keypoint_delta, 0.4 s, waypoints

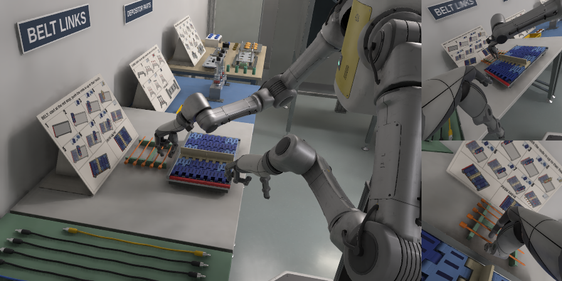R -127 694 1135, 0 100 1, -98 0 18, 5, tips 16 35 134, 17 66 135, 7 47 80, -11 43 72. L 149 604 841, 4 97 25, 85 10 -52, 104, tips 9 10 133, 26 -110 136, 7 -113 135, -11 -44 71. Base. Camera 729, 3 48 87, 100 -6 0

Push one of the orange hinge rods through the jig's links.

R500507501504500498495500500t500501500i500501500m500500500r500500500 L500500500t500500500i500498500m500500500r500500500 B500500500
